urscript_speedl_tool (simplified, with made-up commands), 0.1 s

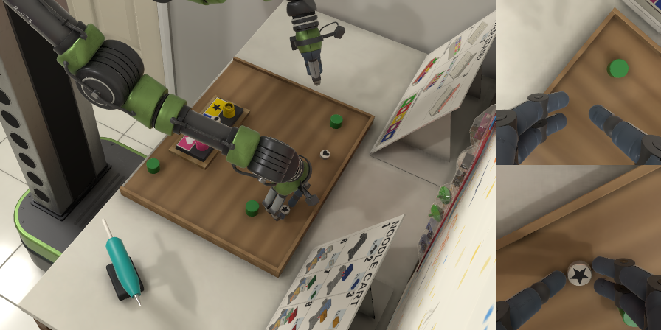R 122 1160 763, -3 100 -2, -77 -3 -63, 25, tips 0 -21 144, 12 22 145, -12 22 146. L 201 1067 1091, 26 97 2, 8 0 -100, 19, tips 0 19 146, 12 -18 147, -12 -18 146. Base. Camera 1201, 3 80 60, 100 -3 0

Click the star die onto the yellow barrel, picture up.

right: speedl(in_tool([0.002, 0.004, 0.001, 0.00, 0.00, 0.00]), a=5)
right: rq_move(199)
right: set_thumb([0.000, -0.066, 0.030])
right: set_index([0.000, 0.034, 0.020])
right: set_middle([0.000, 0.039, 0.020])
left: speedl(in_tool([0.000, 0.000, 0.000, 0.00, 0.00, 0.00]), a=5)
left: rq_move(215)
left: set_thumb([0.000, 0.000, 0.000])
left: set_index([0.000, 0.000, 0.000])
left: set_middle([0.000, 0.000, 0.000])
set_base([0.000, 0.000, 0.00])
